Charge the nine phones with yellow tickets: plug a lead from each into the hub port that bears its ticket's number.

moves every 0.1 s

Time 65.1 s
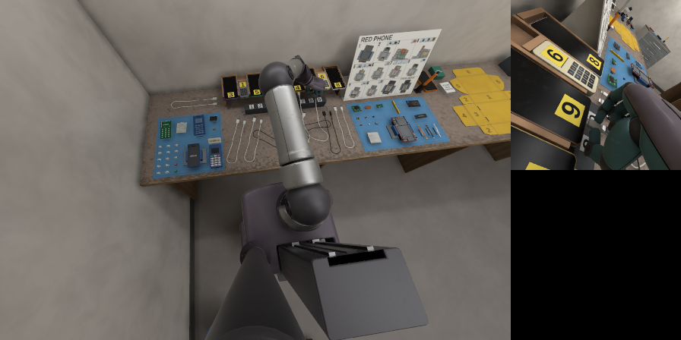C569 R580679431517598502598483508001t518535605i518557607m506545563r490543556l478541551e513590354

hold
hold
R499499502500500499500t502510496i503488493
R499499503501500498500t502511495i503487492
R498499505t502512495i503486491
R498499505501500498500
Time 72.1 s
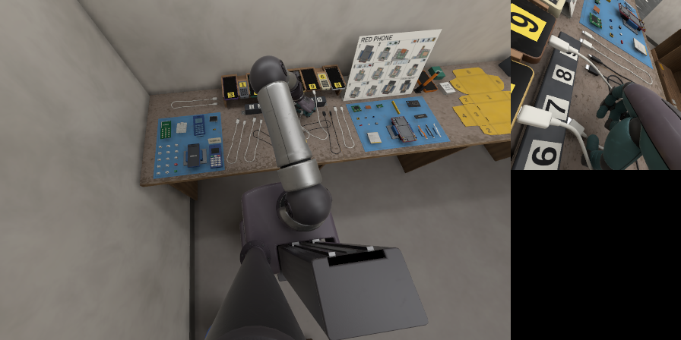C569 R565691409500600500598500482015t517526607i517568608m506543574r490540566l479540559e507583350

hold
hold
hold
hold
R498503505500501500500t500499500i500501500
R496507511500502500500
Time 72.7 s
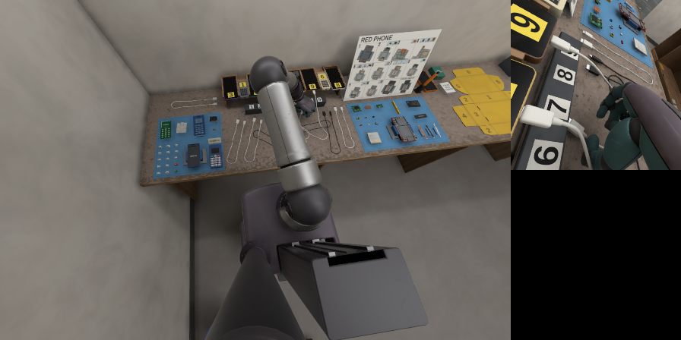C569 R565692410500600500598500481015t517526606i517568608m506543574r490540566l479540559e507583350

R496511512
R498513509
R500512504500501501500
R500511501
R500509500
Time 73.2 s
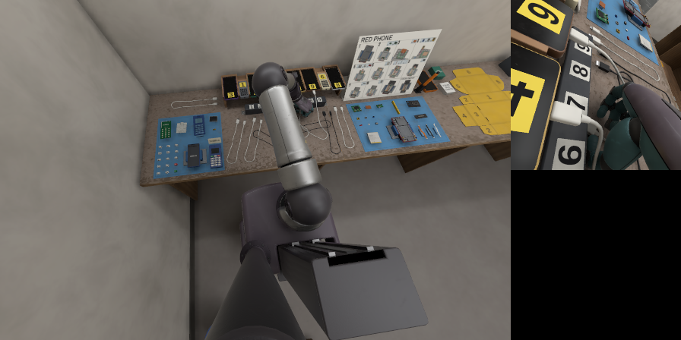C569 R564697413499600500598500479016t517526606i517569608m506543574r490540566l479540559e509589352

R500509499500500500500t500500501
hold
hold
hold
Rt500505500i500496501
hold
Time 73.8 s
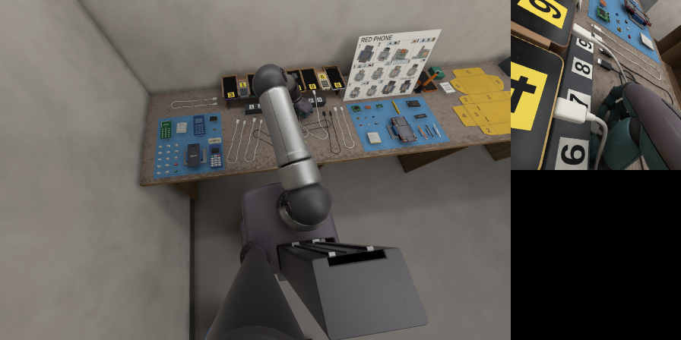C569 R564698413500600500598500479014t517526606i517568607m506543574r490540566l479540559e509590353

Ri500496501
Ri500496501
Ri500496501
Rt500502500i500496501
Rt500503500i500496501
